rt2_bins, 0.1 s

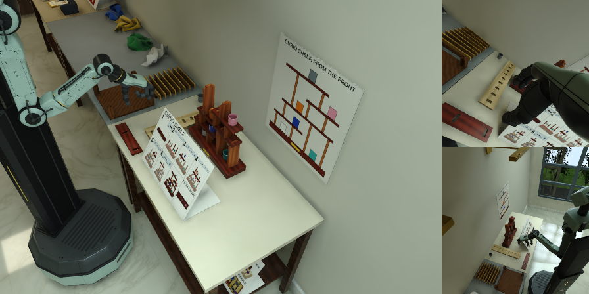R 326 315 1057, 0 0 -100, 58 82 0, 80, tips 20 7 149, 31 105 150, 8 106 150, -13 48 80. Base. Camera 1157 -763 2111, -25 65 -72, 92 39 4

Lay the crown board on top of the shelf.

0 114 126 114 128 128 128 77 128 128 128 128 128 128 128 128 128 128 128 128 128 128 128
